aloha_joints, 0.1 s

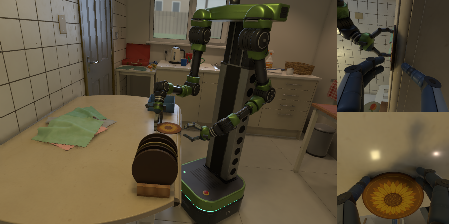R joints -18 -1 108 20 -73 148, 478 -57 792, 0 -1 -100, -65 -76 1, 101, tips 0 -59 145, 12 58 146, -12 58 146. L joints -1 -39 106 53 -38 -74, 349 76 777, 76 -65 0, 0 0 -100, 36, tips 0 27 146, 12 -26 147, -12 -26 147. Torso joints 587. Base. Camera 1073 967 1342, -51 -78 -36, -85 52 6
[-0.012, -0.675, 1.857, 0.922, -0.658, -1.295, 0.29, 0.000, 0.027, 0.146, 0.012, -0.026, 0.147, -0.012, -0.026, 0.147, -0.312, -0.017, 1.882, 0.348, -1.271, 2.591, 0.80, 0.000, -0.059, 0.145, 0.012, 0.058, 0.146, -0.012, 0.058, 0.146, 0.587, 0.000, 0.000, 0.000]

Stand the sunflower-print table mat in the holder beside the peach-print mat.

[-0.011, -0.675, 1.857, 0.922, -0.658, -1.296, 0.29, 0.000, 0.027, 0.146, 0.012, -0.026, 0.147, -0.012, -0.026, 0.147, -0.355, -0.014, 1.875, 0.356, -1.273, 2.577, 0.79, 0.000, -0.060, 0.146, 0.012, 0.059, 0.146, -0.012, 0.058, 0.147, 0.586, 0.000, 0.000, 0.000]
